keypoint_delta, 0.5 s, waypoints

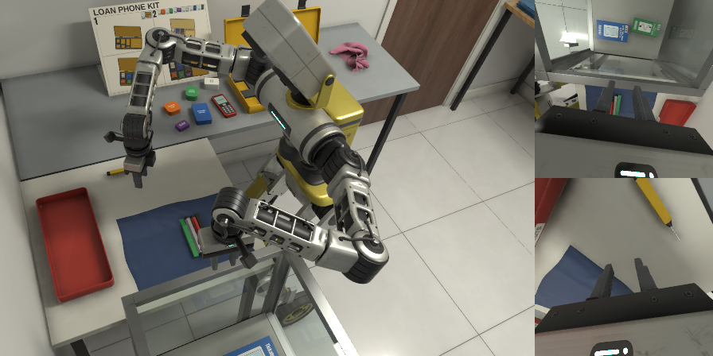R -232 1077 878, 0 100 -1, 12 0 99, 38. L 22 918 527, 0 100 0, -94 0 -34, 32. Base. Camera 1152, 10 76 65, 99 -13 0

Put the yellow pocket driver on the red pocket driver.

R433511586531501507469500498 L500500500 B500500500
